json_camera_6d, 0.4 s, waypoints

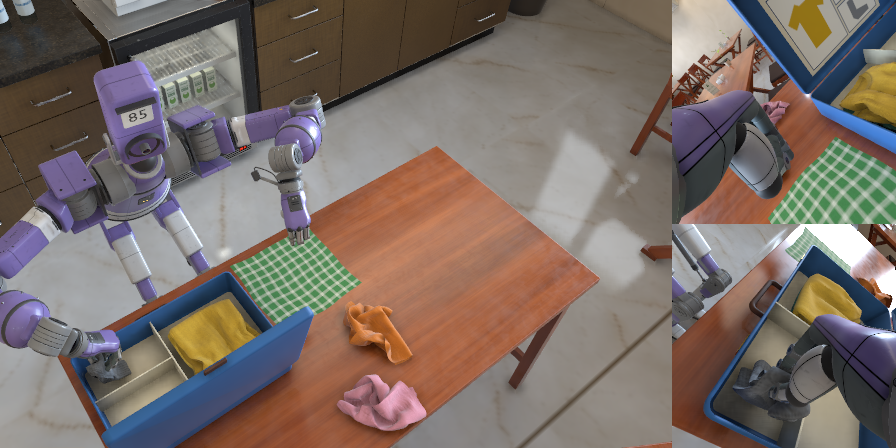R -575 336 1500, -17 71 69, 78 -33 54, 7, tips 16 31 125, 22 53 126, 3 53 126, -13 48 121. L -112 45 1598, -1 71 71, -30 -68 67, 0, tips 21 -44 80, 17 -48 125, 6 -43 74, -10 -40 66. Base. Camera 1486, 3 -64 -77
{"right": {"position": [-0.575, 0.336, 1.500], "rotation": [-0.603, -0.626, 0.494, 0.779, -0.328, 0.535], "gripper": 0.007, "thumb": [0.016, 0.031, 0.125], "index": [0.022, 0.053, 0.126], "middle": [0.003, 0.053, 0.126], "ring": [-0.013, 0.048, 0.121]}, "left": {"position": [-0.112, 0.045, 1.598], "rotation": [-0.955, 0.205, -0.213, -0.296, -0.677, 0.674], "gripper": 0.000, "thumb": [0.021, -0.044, 0.080], "index": [0.017, -0.048, 0.125], "middle": [0.006, -0.043, 0.074], "ring": [-0.010, -0.040, 0.066]}, "base": [0.000, 0.000, 0.000]}

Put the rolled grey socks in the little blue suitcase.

{"right": {"position": [-0.590, 0.357, 1.508], "rotation": [-0.604, -0.623, 0.497, 0.725, -0.169, 0.668], "gripper": 0.000, "thumb": [0.017, 0.048, 0.120], "index": [0.020, 0.043, 0.123], "middle": [0.004, 0.048, 0.124], "ring": [-0.012, 0.047, 0.121]}, "left": {"position": [-0.112, 0.045, 1.599], "rotation": [-0.955, 0.205, -0.213, -0.296, -0.677, 0.674], "gripper": 0.000, "thumb": [0.022, -0.045, 0.080], "index": [0.017, -0.048, 0.124], "middle": [0.006, -0.044, 0.075], "ring": [-0.010, -0.040, 0.066]}, "base": [0.001, 0.001, 0.000]}
